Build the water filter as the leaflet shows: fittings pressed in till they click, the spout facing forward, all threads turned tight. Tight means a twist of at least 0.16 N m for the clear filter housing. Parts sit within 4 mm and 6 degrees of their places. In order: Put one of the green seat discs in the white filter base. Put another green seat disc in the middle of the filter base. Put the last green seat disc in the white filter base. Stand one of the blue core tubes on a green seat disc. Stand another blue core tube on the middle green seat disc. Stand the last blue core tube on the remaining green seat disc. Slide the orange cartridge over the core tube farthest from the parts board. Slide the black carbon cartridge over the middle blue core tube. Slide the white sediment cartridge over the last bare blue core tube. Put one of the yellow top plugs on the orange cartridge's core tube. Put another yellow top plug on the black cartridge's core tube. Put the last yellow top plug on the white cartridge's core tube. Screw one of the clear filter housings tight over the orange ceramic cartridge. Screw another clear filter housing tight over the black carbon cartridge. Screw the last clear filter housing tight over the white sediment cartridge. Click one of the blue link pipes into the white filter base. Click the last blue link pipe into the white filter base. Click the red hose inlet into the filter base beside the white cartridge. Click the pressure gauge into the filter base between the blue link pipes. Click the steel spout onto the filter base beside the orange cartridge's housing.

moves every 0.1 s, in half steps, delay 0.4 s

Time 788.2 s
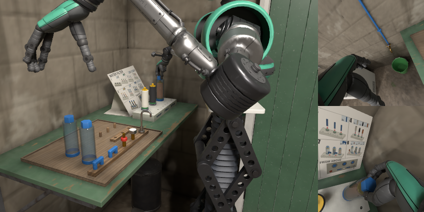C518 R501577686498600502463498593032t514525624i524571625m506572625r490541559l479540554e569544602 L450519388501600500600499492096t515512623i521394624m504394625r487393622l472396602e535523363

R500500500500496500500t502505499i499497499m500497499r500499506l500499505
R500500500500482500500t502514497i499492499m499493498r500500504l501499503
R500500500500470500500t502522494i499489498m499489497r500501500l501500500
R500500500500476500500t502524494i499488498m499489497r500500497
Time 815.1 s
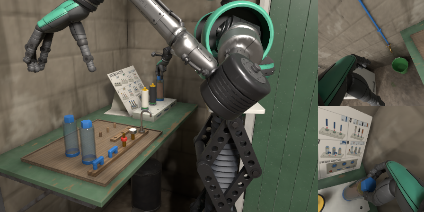C518 R501576686499600502462498592032t515525624i524572625m507571625r490542558l478541553e570543602 L450519388501600500600499492096t515512623i521394624m504394625r487393622l472396602e535523363

R500500500t501499500i500502500m500502500
R500500500500494500500t501510498i499496499m499496499r500499507l501498506
R500500500500486500500t502518496i499491499m499491498r500499504l501499503
R500500500500486500500t503525493i499488497m499488496r499500500l501500500
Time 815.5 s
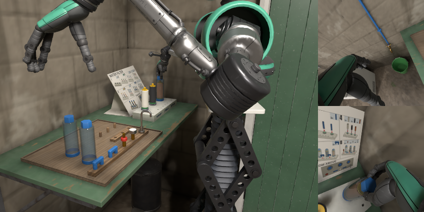C518 R501576686498600502475498597034t514523625i524572625m507572625r490542558l478541553e569543602 L450519388501600500600499492096t515512623i521394624m504394625r487393622l472396602e535523363

R500500500500492500500i499489498r500500497
Rt501523494m500490497
Rr500501497l500500498
R500498500500506500500t500516496i499492498m500493498l500500498
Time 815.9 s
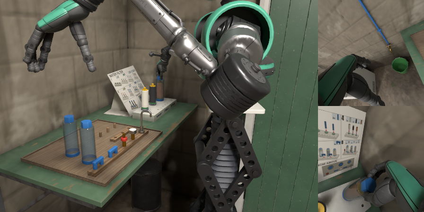C518 R501577686499600502469498595032t515524624i524572625m506571625r490541563l479540557e569543602 L450519388501600500600499492096t515512623i521394624m504394625r487393622l472396602e535523363

R500500500500516500500m500493498r500501497
R500500500500518500500t500508498i499496499m500496499r500499500
R500500500500508500500t501500500i500500501m500499500r500499502l500500501
Rt501499500i500501500m500501500
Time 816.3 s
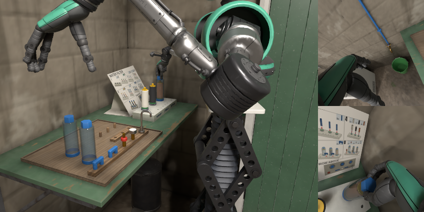C518 R501576686499600502468498595032t515524624i524572625m506571625r490541559l479540554e569544602 L450519388501600500600499492096t515512623i521394624m504394625r487393622l472396602e535523363

R502500501500498500500t501499500i500502500m500501500
R502500501500490500500t501507499i499497499m500497499r500500506l501499505
R500500500500474500500t501513497i499493499m500493498r500500503l501499503
R500500500500472500500t502519495i499490498m500491497r500501500l501500500e514494504
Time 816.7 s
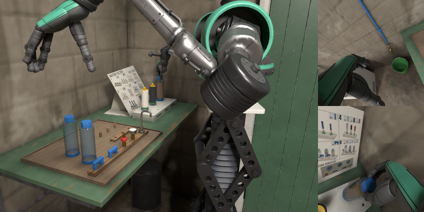C518 R501576686499600502476498597034t514523624i524572626m506572626r490541559l478540554e568544602 L450519388501600500600499492096t515512623i521394624m504394625r487393622l472396602e535523363

R500498500500484500500t501518496r500500497
Rr500500497
Rr500500497l500500498
R500498500499510502500l500500498
